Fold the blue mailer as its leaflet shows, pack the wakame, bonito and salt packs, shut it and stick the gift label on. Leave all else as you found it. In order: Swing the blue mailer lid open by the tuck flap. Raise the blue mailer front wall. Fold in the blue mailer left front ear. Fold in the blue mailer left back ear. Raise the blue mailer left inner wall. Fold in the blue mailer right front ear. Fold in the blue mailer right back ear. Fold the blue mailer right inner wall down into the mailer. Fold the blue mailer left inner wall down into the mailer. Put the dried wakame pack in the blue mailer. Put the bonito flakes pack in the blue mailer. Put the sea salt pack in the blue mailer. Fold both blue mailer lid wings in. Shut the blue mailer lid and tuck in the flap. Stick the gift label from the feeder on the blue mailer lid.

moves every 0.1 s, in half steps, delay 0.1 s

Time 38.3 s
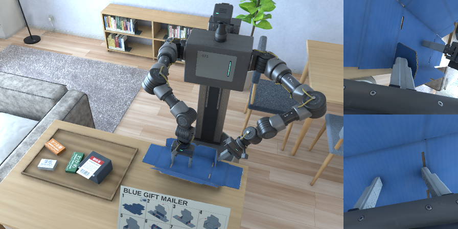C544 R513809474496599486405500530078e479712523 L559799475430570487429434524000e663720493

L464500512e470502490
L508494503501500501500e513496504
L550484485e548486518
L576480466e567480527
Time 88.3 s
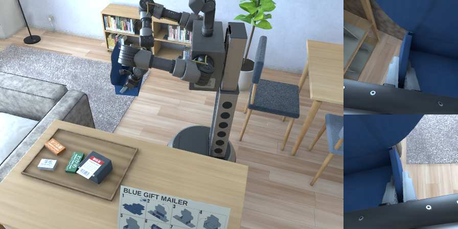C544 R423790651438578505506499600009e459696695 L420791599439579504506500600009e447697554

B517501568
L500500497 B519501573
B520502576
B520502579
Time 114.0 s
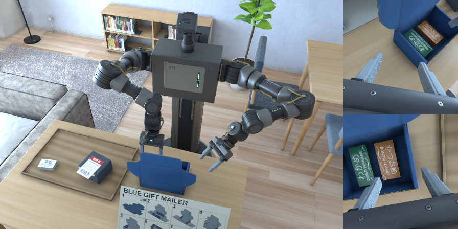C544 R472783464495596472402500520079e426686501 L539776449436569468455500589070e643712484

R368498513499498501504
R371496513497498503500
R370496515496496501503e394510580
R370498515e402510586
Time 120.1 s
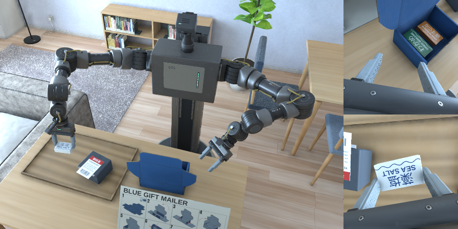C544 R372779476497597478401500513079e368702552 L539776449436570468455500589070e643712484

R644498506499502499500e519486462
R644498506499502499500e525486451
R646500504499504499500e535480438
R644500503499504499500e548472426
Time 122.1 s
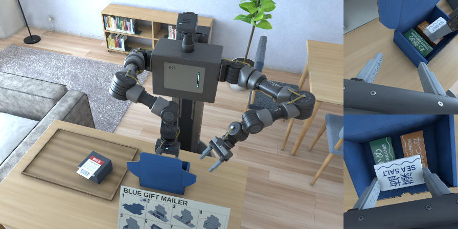C544 R494790457495598480402500521079e446696493 L539776449436570468455500589070e643712484

R496554493
R499536496e494536494
R497522497
R497514500
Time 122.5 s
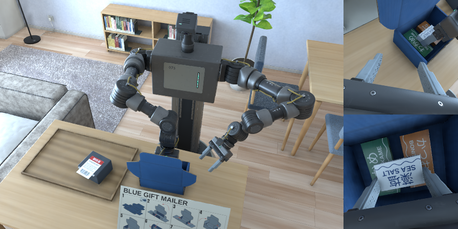C544 R494800456496598480402500521079e446705491 L539776449436570468455500589070e643712484

R497506500
hold
hold
R500498500500500500510 L489490494511472497493e464466477
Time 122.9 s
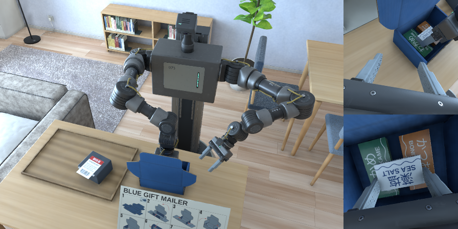C544 R493802455496598480402500521079e446707491 L539776449436570468455500589070e643712484

R500494500500500500515 L476480490524442493487
R497478503 L469474488530428491500
R497460506 L468472489533422491500
R498442513497502500491 L470472490534418489494
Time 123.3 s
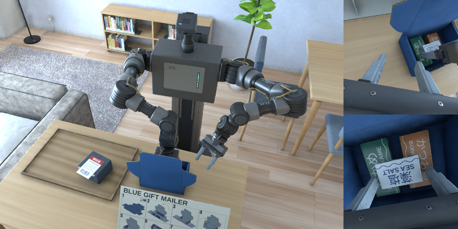C544 R493798456496598480402500521094e446706491 L534772447454578459424489564057e629701476

R500422525491504503500e493430515 L470468490537410489500e329396481
R483408528490518501472e491408525 L466466491538404488494
R445408515497544500500e478402535 L465464495540406487500e344428508
R412416498504564496474e461420537 L466466497537422484500e368448516
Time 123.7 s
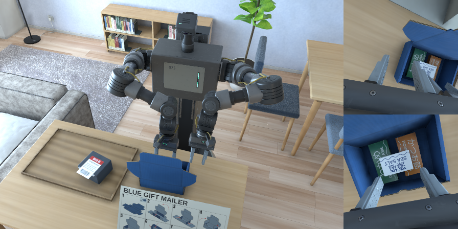C544 R491782460493597475405501530067e444692495 L528766445487592463401486501045e597681471

R401420487509568495500e457430539 L469470491531450484500e395464518
R403426483510558496491e460440539 L476476487526488486497e425476517
R418436482511530497500e467456532 L486480483520530489500
R437448480511498500500 L493484479516566490500
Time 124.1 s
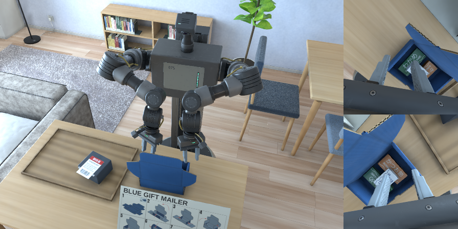C544 R471766457487598485426501568043e435677503 L522760443505598482403500474042e575673475

R455464477510460502500 L496488476511592492500
R471478475510430502500 L498492474509604495500
R479486476510408502500 L501492472507610496500
R488490476510396502497 L502492473507610496497
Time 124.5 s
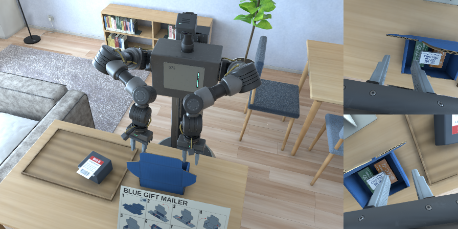C544 R462759453491599489408496538043e431672507 L521758437501599489409505540042e572671476

R491490476510390502500 L500490475509610495500
R489492477510388502500 L500490475509612495500e482508498
R488492479510390502500e513500496 L500492475509612495500e480520491
R489492477510388502500e514512489 L503494475507604496500e475522491
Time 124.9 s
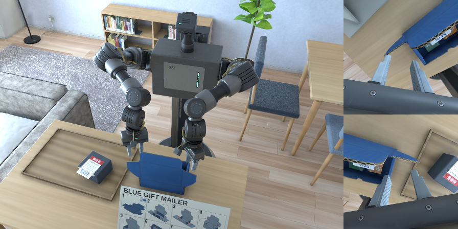C544 R459757448498600492408495461040e432670508 L521756432498600496466503594039e569670477

R489492477510390502500e519518482 L503494480506584494500e472516497
R488492479510398502500e526518484 L502496487504560496500
R490494484507418502497e527512485 L500498494501530499500
R493496490504440501497e521512488
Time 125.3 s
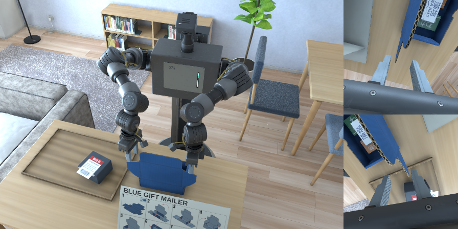C544 R457755443500600499460499408040e436673505 L521755428500600501520499598039e564674476

R499498496503468500497 L501498501500500500500
L501500501
hold
hold
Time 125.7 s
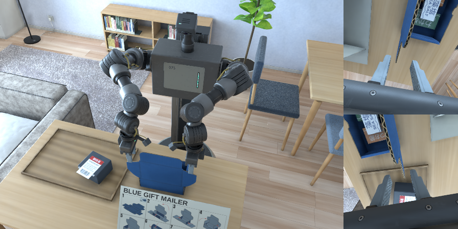C544 R456755442500600501480501402037e439674503 L522755428500600501521499598039e563673476

hold
hold
R500524497503500500500 L500526497503502500497
R499548496504498499500 L499550496504502499500
R499560496 L499560496504502499500e499546476
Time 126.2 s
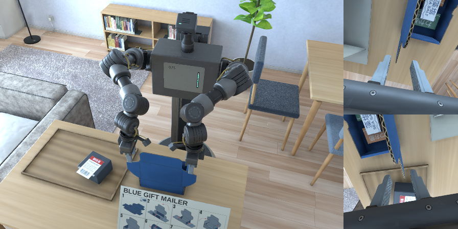C544 R456756442500600501480501402037e439676502 L522756428500600501521499598039e563675475

R499552496 L499552496e507540479
R501532501 L501530501e507524487
L501508504
hold
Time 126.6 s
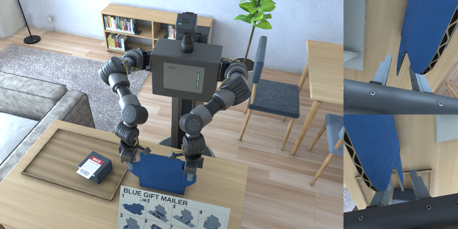C544 R456767441501600503480503402037e438682500 L522767427501600504522496597036e563682471

R499498501500500500472 L499498501500500500473
R499500499
hold
L500500500
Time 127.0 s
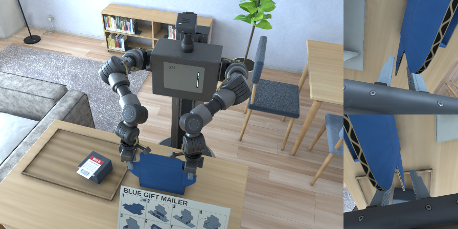C544 R456767442501600503480503402035e438682500 L521767428501600503522497597019e563682471

hold
hold
R500500500500500500492 L500500500499500501492
hold
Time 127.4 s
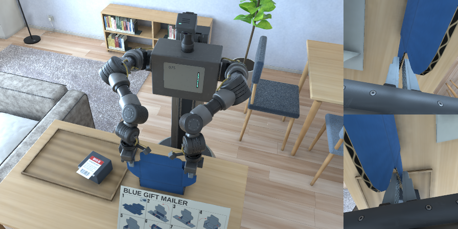C544 R456767442501600503480503402008e438682500 L521767428501600503522497597008e563682471

L500498500500500500500
hold
hold
hold
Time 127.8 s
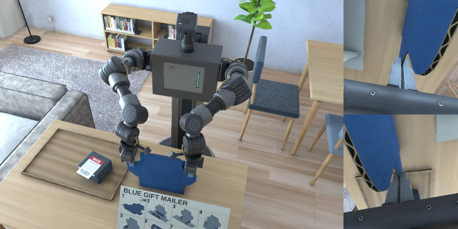C544 R456767441501600503480503402002e438682500 L521767428500600503522497597002e564682471

hold
hold
L501498501
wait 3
R501500507501520501500 L501498507500480500500
R504500513501542501500 L500498514500460500500
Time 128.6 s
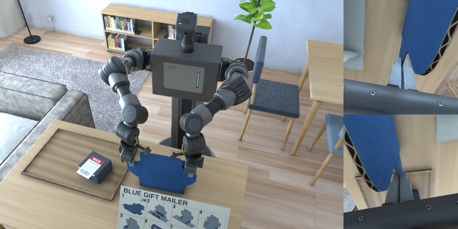C544 R456767441501600503480503402002e438682500 L522767428500600503522497597002e564682471

R508500517500558503500 L498498518500444497500
R510500519500564503500 L497498520500436497500
R514500517501568501500 L495498521500430497500e513500499
R515500516501568501500 L494498523500430500500e510496499
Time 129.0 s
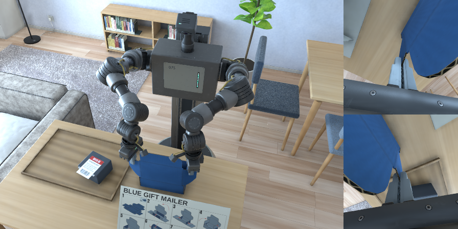C544 R457767445501600502445502416002e434683500 L522766431501600503485498599002e567683470

R520500515501570501500e499500501 L490498521500430500500e504494501
R518500513501570501500e501496501 L488498520501430499500e500494503
R521500510501568501500e507492502 L486498517501430499500e496498501
R521500507501568501500e507498499 L484498515500432500500e494498503
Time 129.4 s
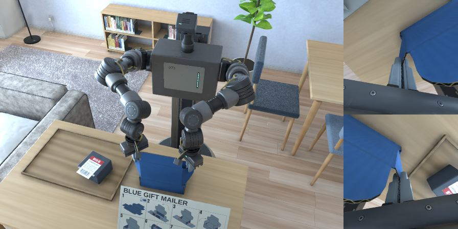C544 R461766448501600503412502453002e433683500 L520766435500600503439498579002e568682471

R521500505500570503500e510500499 L483500514499430499500e493502501
R521502505499568501500e506500500 L481500512497432500500e492498500
R521506510490560501500 L484504518490440504500e513494499
R519510517477552502500 L488508525480448508500e535494496
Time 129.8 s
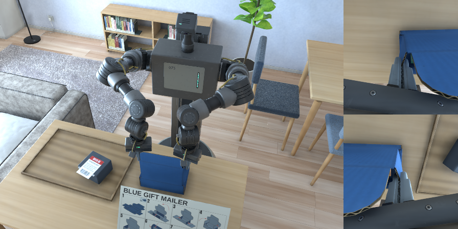C544 R465766449501600502400501501002e434683500 L516766438500600502408500540002e566682471

R516518529465540504500 L494516534467460512500
R516524537453528506500 L499522540456472515500
R513532540446518507500 L505528543450482515500
R511536540445508509500 L508532543447490515500
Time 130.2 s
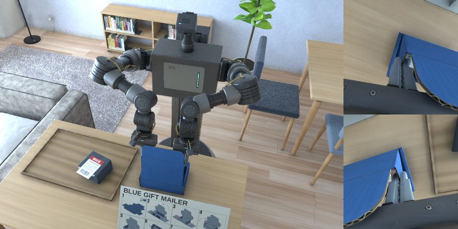C544 R469769454495597478405502530002e425683503 L515769444495597477401498511002e575681470

R505540537447498512500e537506484 L509536536447502509500e452504505
R502540534450490517500e584494478 L509538530449510505500e409494518
R498534527461488518500e601496475 L510532521456512501500e393496525
R498526518473488515500e597502479 L507522516468510498500e400502526
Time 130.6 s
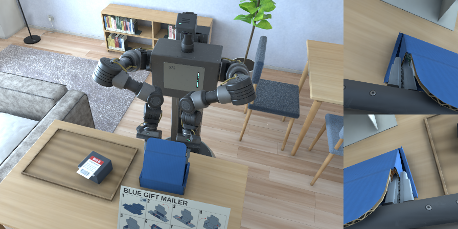C544 R471777461488580441404506529002e433683500 L517777452488580441401494513002e566682471

R498516510487494510500e560502490 L504512507483506497500e440502519
R499506504496498504500
L500498500
hold
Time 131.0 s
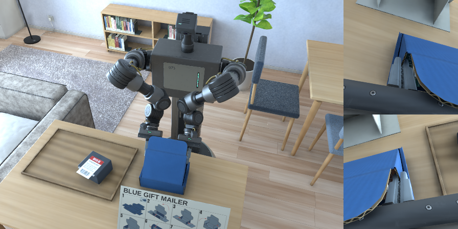C544 R471780464485571431403502523002e446683498 L517780454485571431402498519002e552682475

L501498501500500500520
hold
L503496506501502499524
L507482524510504496500
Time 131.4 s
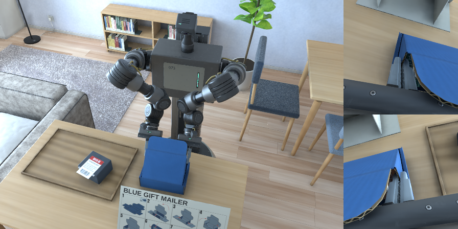C544 R471780464485571431403502523002e446683498 L518780454485571431402498519010e551682475

L513466543519506493512
L519456543517524495500
L526460533511546500504
L528472515504558504500
